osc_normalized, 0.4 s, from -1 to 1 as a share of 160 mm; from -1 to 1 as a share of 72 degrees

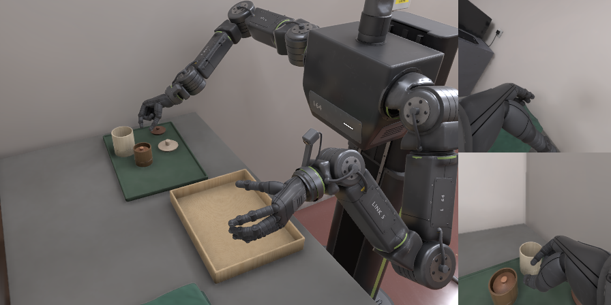R 483 -430 108, 51 34 -79, 63 -78 7, 10, tips 12 23 105, 13 55 106, 5 37 62, -8 34 55, -18 32 50. L 512 198 299, 80 -57 -19, -58 -82 5, 81, tips 13 10 103, 18 -89 104, 3 -89 105, -11 -90 102, -24 -88 86. Base. Camera 770 633 758, -40 -72 -57, -88 48 1

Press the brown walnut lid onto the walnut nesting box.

[-0.317, -0.429, -0.117, 0.010, 0.019, -0.062, 0.74, 0.000, 0.000, 0.000, 0.000, 0.000, 0.000, 0.000, 0.000, 0.000, 0.000, 0.000, 0.000, 0.000, 0.000, 0.000, 0.000, 0.000, 0.000, 0.000, 0.000, 0.000, -1.00, 0.000, 0.000, 0.000, 0.000, 0.000, 0.000, 0.000, 0.000, 0.000, 0.000, 0.000, 0.000, 0.000, 0.000, 0.000, 0.000, 0.000, 0.000]
